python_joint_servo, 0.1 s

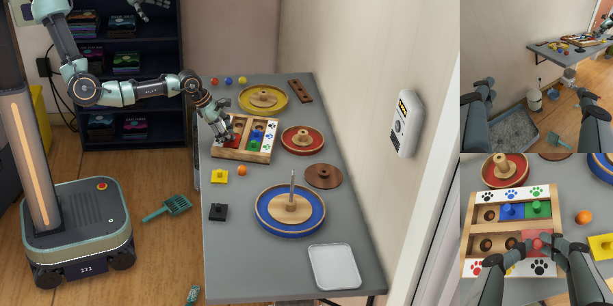R joints 5 38 85 24 -61 122, 556 -519 70, 50 -22 -84, -51 -86 -7, 9, tips 0 -13 145, 12 13 147, -12 13 147. L joints -8 44 85 119 -52 -4, 515 335 138, 61 -72 -34, -78 -62 -8, 126, tips 0 75 145, 12 -74 147, -12 -74 147. Torso joints 824. Base. Camera 54 -1945 1213, 26 73 -63, 94 -33 0
right.servo_j([0.091, 0.656, 1.490, 0.424, -1.063, 2.130])
right.gripper.move(0.009)
right.move_thumb(0.000, -0.013, 0.145)
right.move_index(0.012, 0.013, 0.147)
right.move_middle(-0.012, 0.013, 0.147)
left.servo_j([-0.134, 0.774, 1.477, 2.073, -0.910, -0.074])
left.gripper.move(0.126)
left.move_thumb(0.000, 0.075, 0.145)
left.move_index(0.012, -0.074, 0.147)
left.move_middle(-0.012, -0.074, 0.147)
torso.move(0.824)
base.move(0.000, 0.000, 0.000)

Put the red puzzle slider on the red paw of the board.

right.servo_j([0.150, 0.619, 1.441, 0.397, -1.138, 2.081])
right.gripper.move(0.000)
right.move_thumb(0.000, -0.002, 0.141)
right.move_index(0.012, 0.004, 0.144)
right.move_middle(-0.012, 0.003, 0.143)
